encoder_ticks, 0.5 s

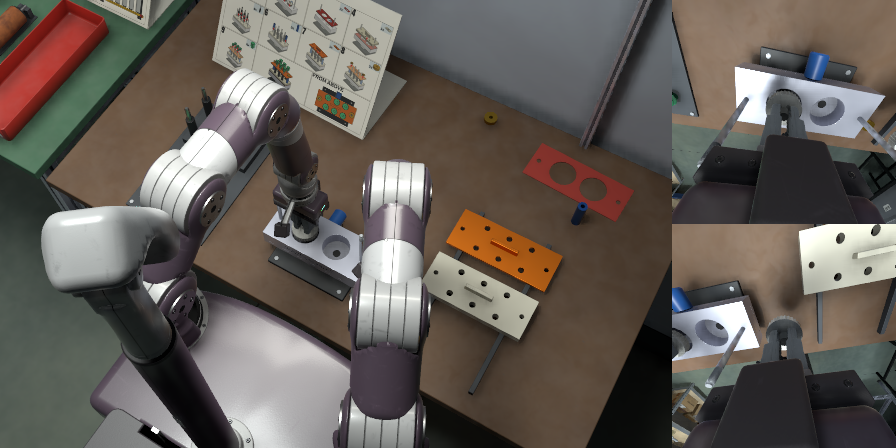R joints -26 47 27 89 -1 17 26, 411 -17 127, -1 -1 -100, 1 -100 1, 12. L joints -1 45 32 94 0 9 1, 415 184 109, 0 0 -100, 1 -100 0, 12. Torso joints 918. Base. Camera -181 -307 1573, 38 26 -89, 52 -85 -3
1749,2582,2358,3059,2039,2244,2348,12,2038,2562,2411,3115,2049,2149,2064,12,918,0,0,2048

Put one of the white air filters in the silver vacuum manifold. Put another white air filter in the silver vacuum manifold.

1749,2582,2358,3059,2039,2244,2348,0,2038,2582,2415,3100,2050,2140,2062,0,918,0,0,2048
